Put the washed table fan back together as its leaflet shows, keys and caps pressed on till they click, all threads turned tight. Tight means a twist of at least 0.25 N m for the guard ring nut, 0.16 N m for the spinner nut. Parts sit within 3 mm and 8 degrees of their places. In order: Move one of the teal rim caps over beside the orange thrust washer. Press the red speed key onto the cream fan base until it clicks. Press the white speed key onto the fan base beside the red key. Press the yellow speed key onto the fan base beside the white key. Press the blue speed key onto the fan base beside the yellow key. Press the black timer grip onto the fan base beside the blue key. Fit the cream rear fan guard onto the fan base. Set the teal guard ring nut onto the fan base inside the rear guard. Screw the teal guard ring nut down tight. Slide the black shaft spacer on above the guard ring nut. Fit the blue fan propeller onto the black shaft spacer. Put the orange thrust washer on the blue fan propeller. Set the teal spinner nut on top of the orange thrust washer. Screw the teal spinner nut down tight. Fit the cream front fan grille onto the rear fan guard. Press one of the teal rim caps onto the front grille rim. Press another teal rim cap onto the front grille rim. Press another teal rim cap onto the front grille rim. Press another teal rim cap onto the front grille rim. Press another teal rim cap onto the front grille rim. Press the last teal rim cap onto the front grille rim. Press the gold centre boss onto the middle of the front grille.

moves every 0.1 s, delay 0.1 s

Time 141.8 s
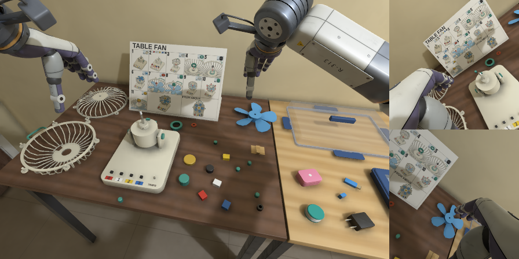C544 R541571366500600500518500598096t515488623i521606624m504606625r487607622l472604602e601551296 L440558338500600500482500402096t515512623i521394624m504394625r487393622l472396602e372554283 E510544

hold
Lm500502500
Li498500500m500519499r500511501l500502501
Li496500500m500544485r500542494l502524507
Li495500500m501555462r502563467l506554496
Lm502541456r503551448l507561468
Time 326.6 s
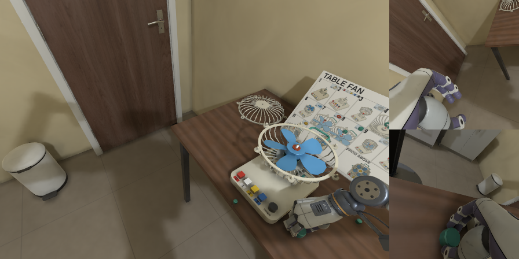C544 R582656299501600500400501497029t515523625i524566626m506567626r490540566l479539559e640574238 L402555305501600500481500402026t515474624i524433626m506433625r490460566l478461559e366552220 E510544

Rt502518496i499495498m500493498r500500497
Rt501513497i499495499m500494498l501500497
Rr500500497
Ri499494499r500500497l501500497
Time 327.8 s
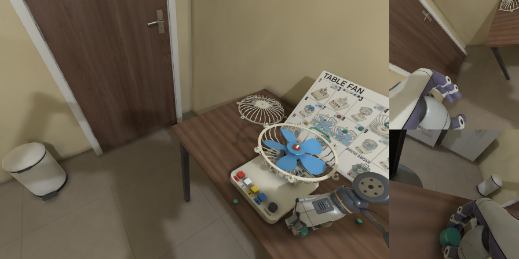C544 R582651299501600500400501495026t515526624i524565625m506567625r491541558l479540552e641572238 L402555305501600500481500402026t515474624i524433626m506433625r490460566l478461559e366552220 E510544

R500442500500488500500m500492497
R500440501500487500500t501516496i499492498l500501499
R500439503499486500500r500501499
R500440509499484500500
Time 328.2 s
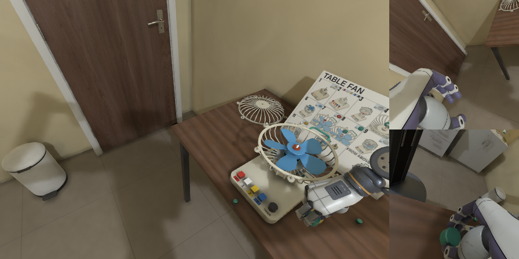C544 R582628299501600501402501479026t515526624i524565625m507567625r490541557l478541551e642565238 L402555305501600500481500402026t515474624i524433626m506433625r490460566l478461559e366552220 E510544

R500443518499483500500m499491497r500502499e494488530
R501451531499483500500e489490542
R502460543499482500500e483491552
R502473552499483500500e477495557
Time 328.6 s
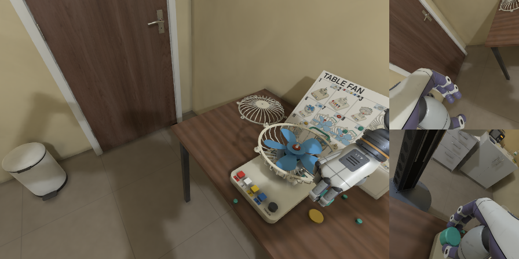C544 R583609305500600501408501461025t515526624i524565625m506566625r490543556l478541551e640561247 L402555305501600500481500402026t515474624i524433626m506433625r490460566l478461559e366552221 E510544

R502484558500484500500e471494560
R502494560500485500500
R503499562500484500500
R503503560500485499500
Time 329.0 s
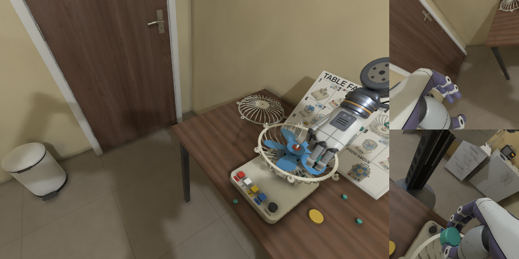C544 R584601325499600500418500442025t515526624i524565625m506566625r490543556l478541551e630560268 L402555305501600500481500402026t515474624i524433626m506433625r490460566l478461559e366552220 E510544

R502506558500487499500
R502512544501490499500
R501520525501493499500
R502521508501496499500e490504507
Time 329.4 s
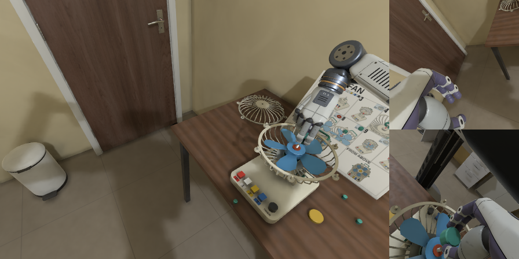C544 R585604347499600499430499428025t515526624i524565625m506566625r490543556l478541551e610560290 L402555305501600500481500402026t515474624i524433626m506433625r490460566l478461559e366552220 E510544

R501514501
hold
hold
hold
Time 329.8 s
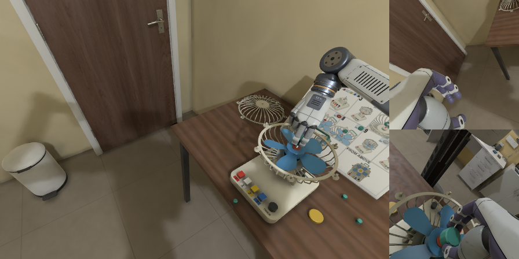C544 R585608349499600500432500427025t515526624i524565625m506566625r490543556l478541551e609560291 L402555305501600500481500402026t515474624i524433626m506433625r490460566l478461559e366552221 E510544

R500505500
R500509500
R501512500
R500510500
